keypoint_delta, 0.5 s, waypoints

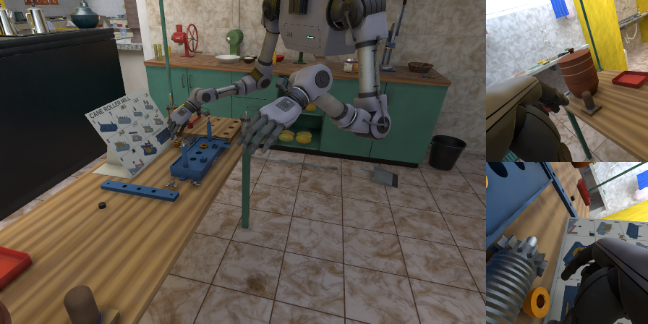R -326 579 1331, -44 89 10, -41 -10 -91, 36, tips 15 11 124, 24 81 125, 5 44 74, -11 40 66, -27 37 59. L 37 322 693, -41 91 -6, 56 30 77, 96, tips 15 12 123, 26 -105 124, 5 -106 125, -16 -106 122, -40 -102 103. Base. Camera 645, 0 48 88, 100 -1 0

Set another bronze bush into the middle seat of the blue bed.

R502538503501501502496499495t500499500i500500500m500500500r500500500l500500499 L500500500t500500500m500500500 B500500500
